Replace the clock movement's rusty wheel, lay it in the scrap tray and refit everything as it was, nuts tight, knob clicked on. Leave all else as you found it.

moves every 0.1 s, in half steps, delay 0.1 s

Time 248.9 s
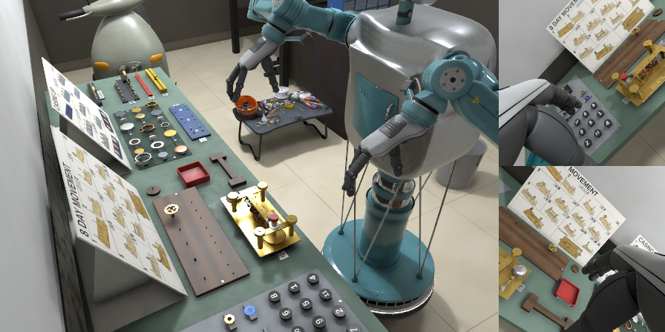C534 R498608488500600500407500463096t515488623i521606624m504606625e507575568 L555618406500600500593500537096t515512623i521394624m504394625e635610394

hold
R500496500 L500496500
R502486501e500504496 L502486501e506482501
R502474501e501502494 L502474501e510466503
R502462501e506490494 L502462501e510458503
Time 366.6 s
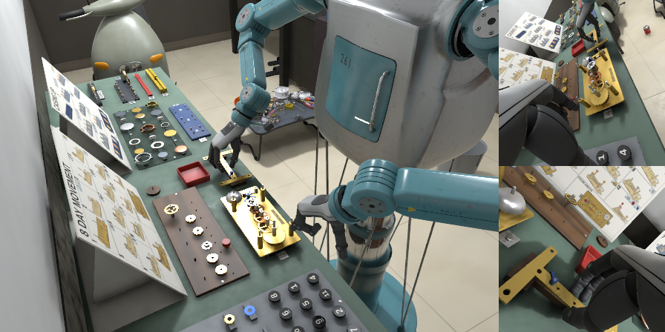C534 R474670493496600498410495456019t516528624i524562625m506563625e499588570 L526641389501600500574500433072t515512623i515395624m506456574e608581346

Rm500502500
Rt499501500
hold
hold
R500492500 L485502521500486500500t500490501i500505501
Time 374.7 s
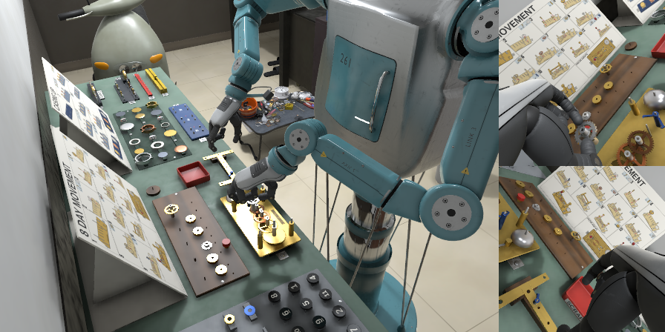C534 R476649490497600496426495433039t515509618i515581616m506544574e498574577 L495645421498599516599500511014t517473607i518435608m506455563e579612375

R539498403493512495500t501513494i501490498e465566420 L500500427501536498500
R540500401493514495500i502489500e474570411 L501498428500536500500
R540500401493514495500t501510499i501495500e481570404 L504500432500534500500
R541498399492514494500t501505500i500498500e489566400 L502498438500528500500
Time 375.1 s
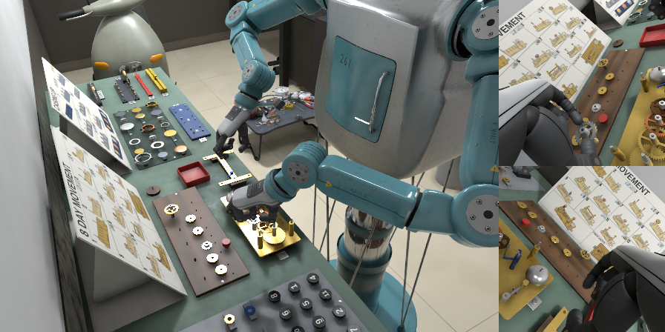C534 R483648471500600492420495441018t517523606i517569608m506544574e491586561 L495646406503599516599499485014t517473607i518435608m506455563e583603362

R541500399491514496500t500496500i500499499m500500499e497560396 L501500464500518500500
R540502401492514497500t500496500i500498500m500499500e505554394 L499500487
R538514407492514497500t500501500m500499500e516550399 L500500500
R533526418492512497500t500503500m500500501e523544414
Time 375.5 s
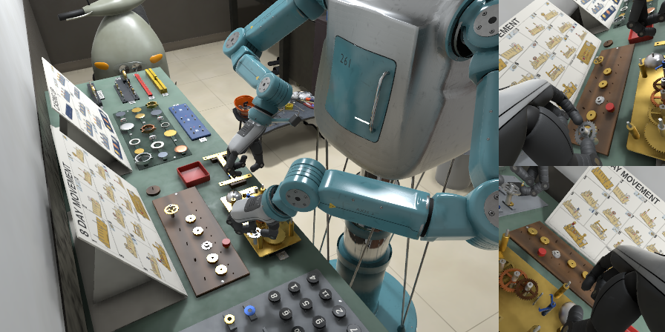C534 R491648449502599486414494450016t517524606i518566607m506544574e490599539 L495645397505599515596500472014t517473607i518435608m506455563e584598358

R521542449496508499500t500504500m500501500
R509548480t500500499i500498499
R502534497t500502499i500496499m500500498
Rt500499500i500499500m500500501
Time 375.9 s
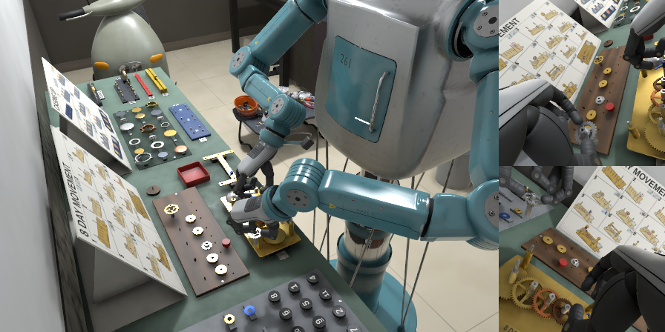C534 R496655437502599483411494455012t517528606i518565608m506544574e495607527 L495645397505599515596500472014t517473607i518435608m506455563e584598358

Rt500502500i500498500m500500499
Ri500502501m500500501
Ri500501500
R500508500
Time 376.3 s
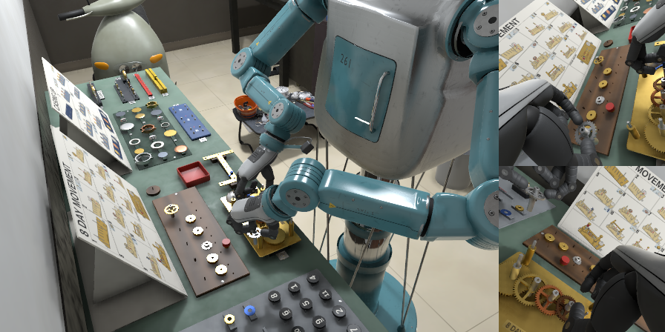C534 R496657437502598483411494455009t517529606i518564608m506543574e496607527 L495645397505599515596500472014t517473607i518435608m506455563e584598358

R500524500
R500532500
R500528500
R500518500
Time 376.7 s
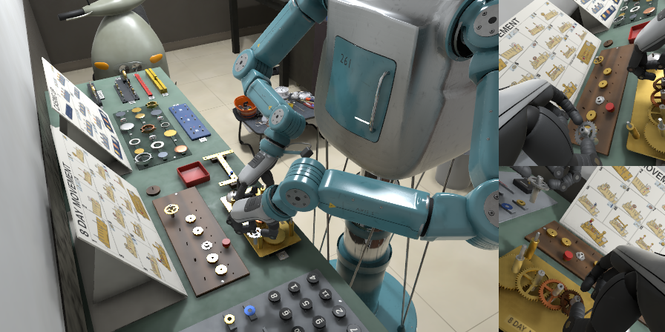C534 R496662437502599483411494455009t517530606i518564608m506543574e497608527 L495645397505599515596500472014t517473607i518435608m506455563e584598358

R500508500
hold
hold
R500500500500498500500t500504500i500495500
hold
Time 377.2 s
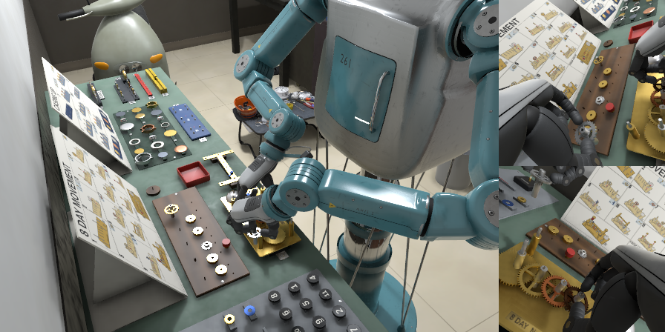C534 R496663437502598483411494455009t517530606i518564608m506543574e498609527 L495645397505599515596500472014t517473607i518435608m506455563e584598358

hold
R500500500500502500500t501503500i501495500
Ri501495500
Ri500495500
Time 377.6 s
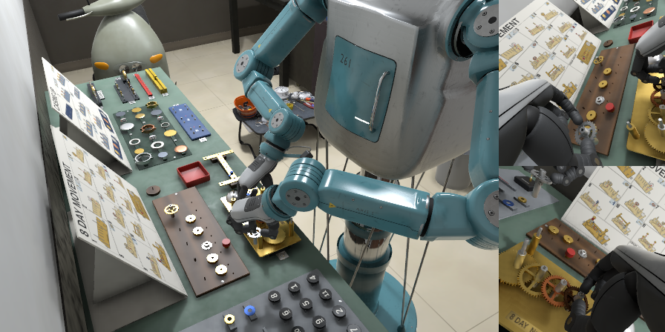C534 R496663437502598483411494455001t518534606i518558608m506543574e498609528 L495645397505599515596500472014t517473607i518435608m506455563e584598358

Rt500502500i501495500
Rt500498500i500499499
Rt500501499i501498498m500500499
Ri500498498m500500497
Rt500503499i500497499
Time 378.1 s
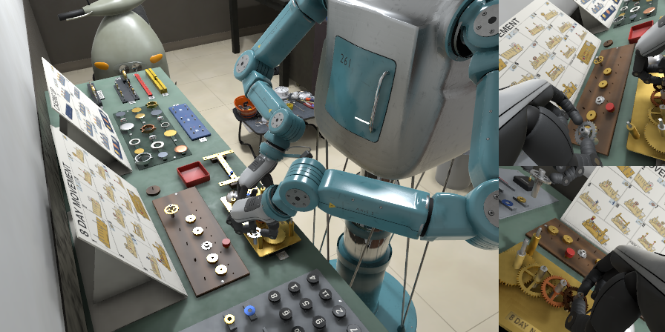C534 R496663437502598483411494455000t518534606i519556608m506543574e498609527 L495645397505599515596500472014t517473607i518435608m506455563e584598358

R500498500i500496498m500500497
R500492500m500500497
R500486500t500503499i501496498m500500497
R501480498m500500497e490490498
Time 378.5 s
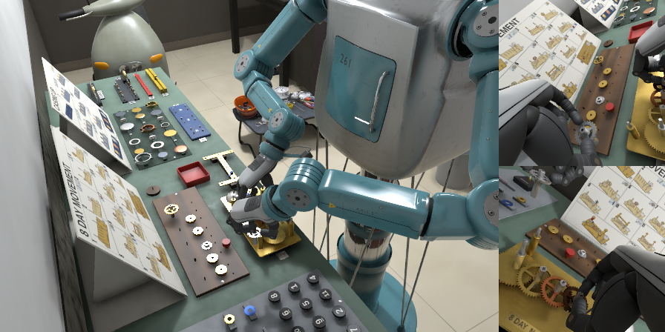C534 R496663437502598483411494455000t518535606i519555607m506543570e498609528 L495645397505599515596500472014t517473607i518435608m506455563e584598358

R501476498m500500497
R500472500m500500497
R500468500m500500497
R500466500t501504498i500496498
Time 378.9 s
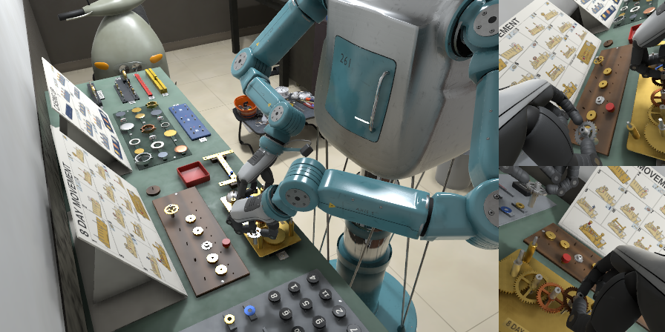C534 R496658437502598483411494455000t517536606i519554608m506544566e496607527 L495645397505599515596500472014t517473607i518435608m506455563e584598358

R500466500m500501498
R500464500
R500462500i501495498m500501498
R500474500
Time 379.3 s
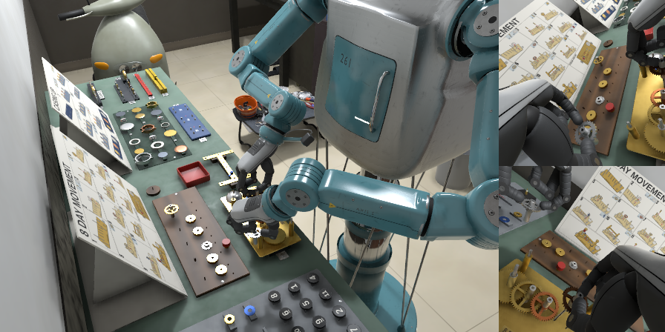C534 R496651437502598483411494455000t518536606i519554608m506544564e494606527 L495645397505599515596500472014t517473607i518435608m506455563e584598358

hold
Rt501505498
R500500500
hold
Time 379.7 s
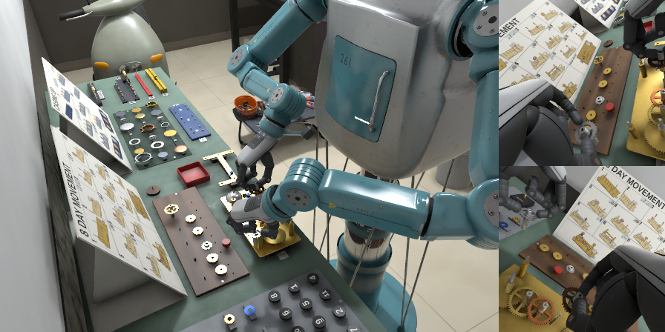C534 R496647437502598483411494455000t518535606i519554608m506545562e493605526 L495645397505599515596500472014t517473607i518435608m506455563e584598358

R492500509504496501500i501495497e489488505
R476500524513488506500e478476514
R462498537519482511500e474468523
R458500544522480513500t501506497e475466526
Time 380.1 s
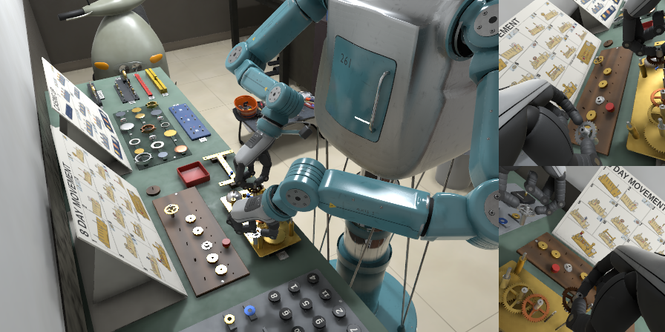C534 R494647440500599487413494452000t518535606i519554608m506545562e491603528 L495645397505599515596500472014t517473607i518435608m506455563e584598358

R458500544523480516500
R458500544523478516500
R458500544522478518500
R458500546521478519500
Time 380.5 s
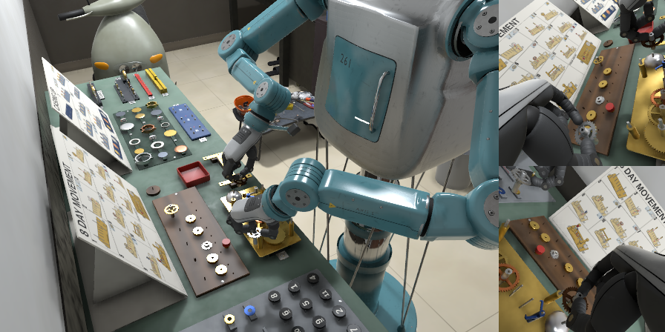C534 R484647449490599503422494438000t518535606i519554608m506545562e487596534 L495645397505599515596500472014t517473607i518435608m506455563e584598358

R458500546521478519500
R458502546521480519500
R458504546520480521500e492470533
R458508546517480521500e495472535
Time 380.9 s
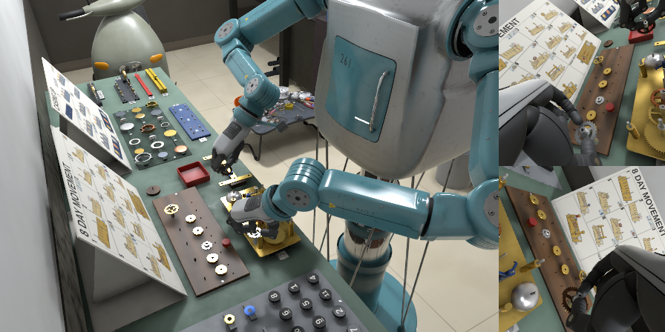C534 R475647460475596515434494425000t518535606i519554608m506545562e484590541 L495645397505599515596500472014t517473607i518435608m506455563e584598358

R456510545516478523500e501478537
R458516546516478523500e505482538
R459518549515478525500
R459524549513480524500
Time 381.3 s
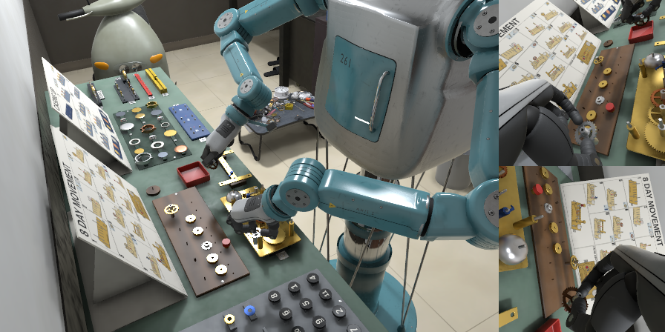C534 R465649470457588521447494415000t518535606i519554608m506545562e484585549 L495645397505599515596500472014t517473607i518435608m506455563e584598358

R460528547512480525500
R460532547512478525500
R461532546510480524500
R463530543508482523500
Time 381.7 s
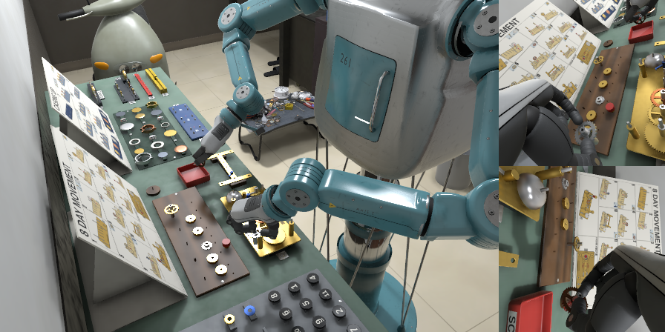C534 R456655480438576520462494408000t518535606i519554608m506545562e487584557 L495645397505599515596500472014t517473607i518435608m506455563e584598358

R474522531505486518500
R487510515
hold
hold
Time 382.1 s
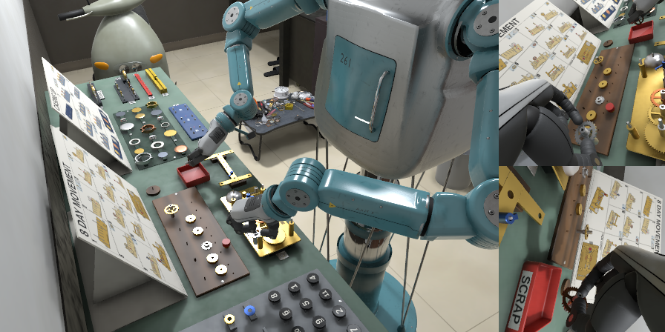C534 R450659487427567517472494404000t518535606i519554608m506545562e490584561 L495645397505599515596500472014t517473607i518435608m506455563e584598358

hold
R503520499500496500500e497504493
R506540499500490500500
R503540499
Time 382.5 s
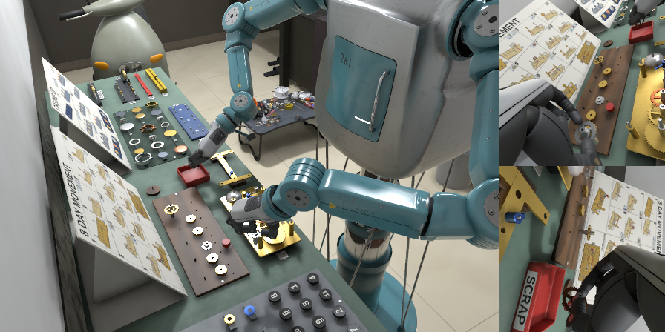C534 R450662486427567515474494404000t518535606i519554608m506545562e490584560 L495645397505599515596500472014t517473607i518435608m506455563e584598358

R503530499
R500522500
R500518500
hold
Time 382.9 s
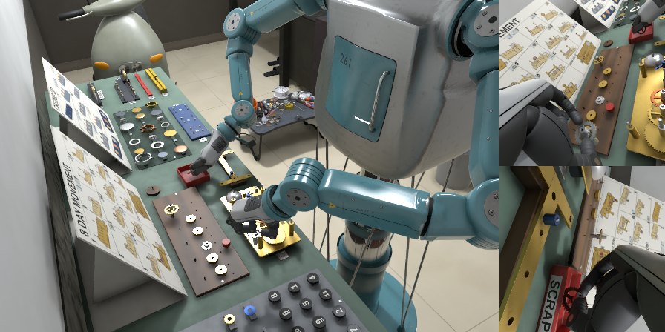C534 R450668486427567514476494403000t518535606i519554608m506545562e491588559 L495645397505599515596500472014t517473607i518435608m506455563e584598358

R500504500
Li501506497
R500500500
hold
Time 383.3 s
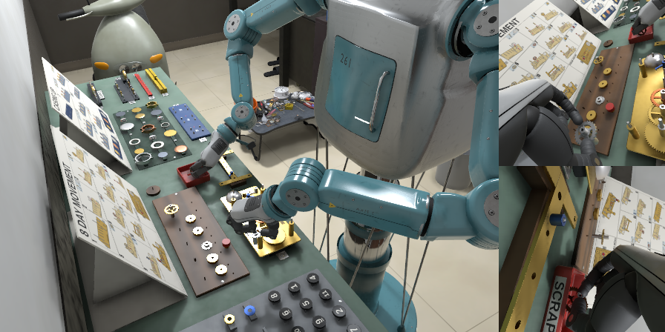C534 R450669486427567513477494403000t518535606i519554608m506545562e491588558 L495645397505599515596500472014t517474607i518435608m506455563e584598358

Rt500503499i500497499
Rt501500500i500499500
Rt500499500i500501500
Rt500498500i500502500
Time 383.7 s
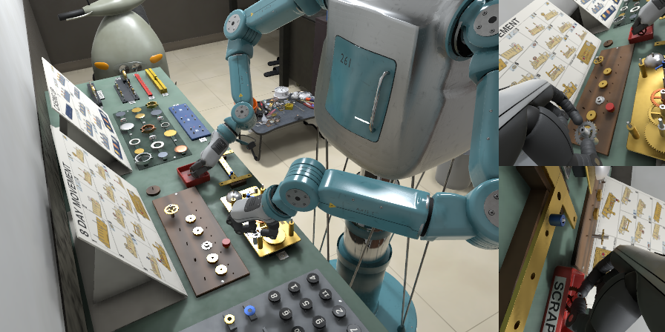C534 R450669486427567513477494403000t518535606i519554608m506545562e491588558 L495645397505599515596500472014t517474607i518435608m506455563e584598358

Rt500497500i500504500m500500501
Rt500494500i499508500m500499504
Rt500497500m500498507
Rm500498507
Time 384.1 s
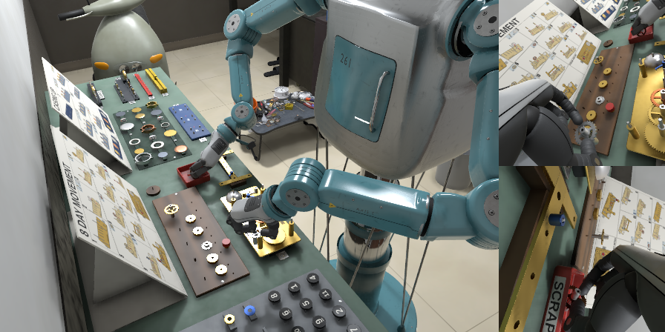C534 R450669486427567513476494403006t518531606i518560608m506544565e491588558 L495645397505599515596500472014t517474607i518435608m506455563e584598358

Rt500501500m500500506
Rm500501505
R503496499
R506486499
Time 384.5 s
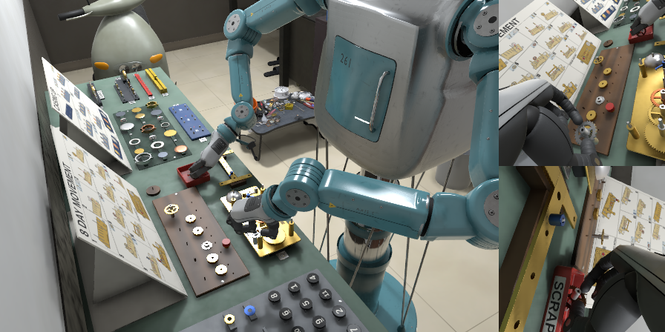C534 R450669486427567513476494403007t518531606i518563608m506543573e491588558 L495645397505599515596500472014t517474607i518435608m506455563e584598358

R508478498m500500501
R509474497
R506468499
R500462500
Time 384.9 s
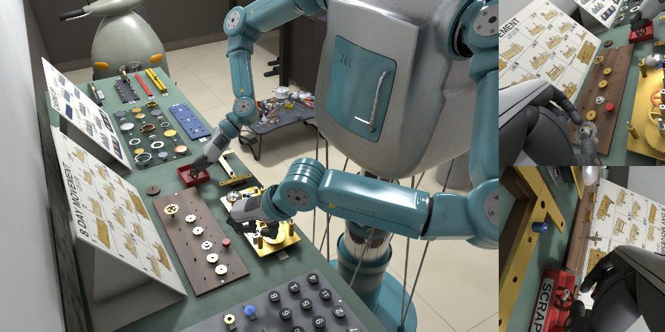C534 R452664486427567513476494403007t518531606i518563608m506543574e491587560 L495645397505599515596500472014t517474607i518435608m506455563e584598358

R500468500
R500484500
hold
hold
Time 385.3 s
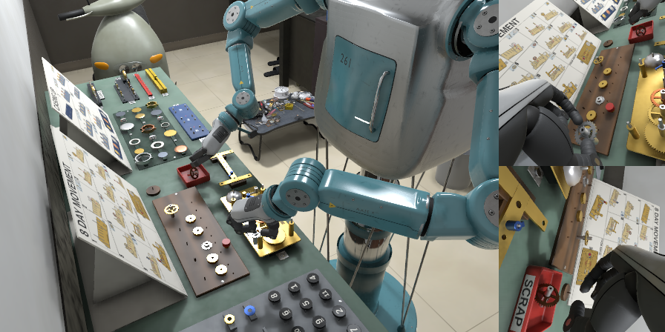C534 R452659486427567513477494403007t518531606i518563608m506543574e490584562 L495645397505599515596500472014t517474607i518435608m506455563e584598358

hold
R494496481499502487500t499494501i499505500e485488487
R485490463495502475500t498489500i498511499e474480477
R481484450493502468500t498488501i499513499
R481486450492504465500t498491501i499509499
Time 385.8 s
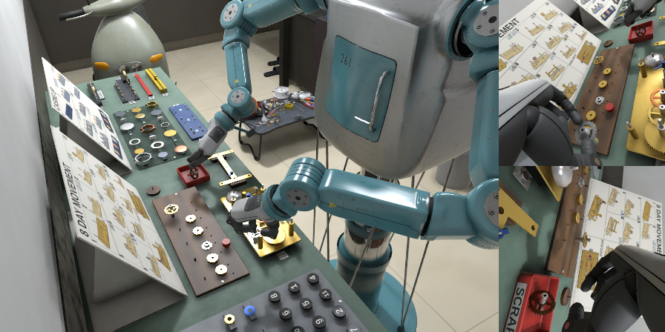C534 R451658482433573513475495403014t517526607i517567608m506543574e488582559 L495645397505599515596500472014t517474607i518435608m506455563e584598358

R482484449492504465500t499495500
R481486450492504465500
R482490449492504465500t501499499
R479494449492506465500
